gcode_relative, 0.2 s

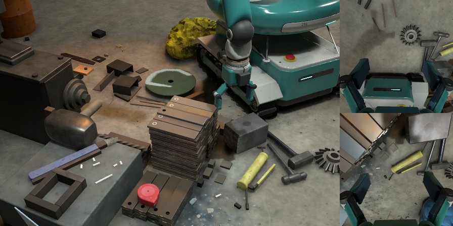R 399 -440 249, 0 0 -100, 0 100 0, 96. L 572 -38 326, 0 0 -100, 0 -100 0, 96. Camera 1208 -979 929, -74 30 -60, 39 92 -3

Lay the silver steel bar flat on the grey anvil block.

T1 G91 G1 X-0.1 Y0.0 Z-17.4
T2 G91 G1 X-0.1 Y0.0 Z-16.8
